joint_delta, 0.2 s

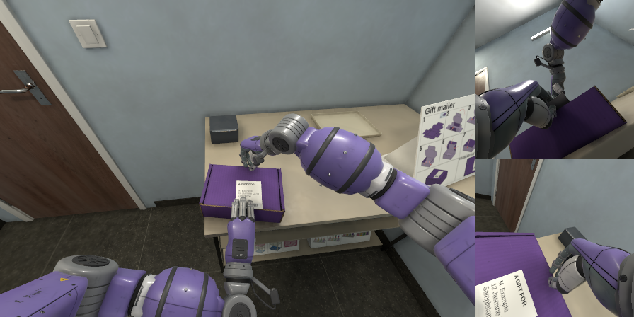R joints 78 26 -67 90 48 -60 20, 554 3 910, 1 1 -100, 77 63 2, 6, tips 16 39 123, 21 60 125, 4 59 125, -12 61 122. L joints 49 23 -99 101 -75 -97 104, 406 4 883, 90 2 -44, -43 -3 -90, 0, tips 19 -64 110, 22 -72 127, 4 -72 128, -13 -72 124. Torso joints 468. Base. Camera 146 7 1358, 70 6 -71, 9 -100 0

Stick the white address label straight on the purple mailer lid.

R503501502504500494501496t500503499i500497499m500500500 L502501503500498502501536t495560515i499515497m500513496r500512496 T498 B500500500
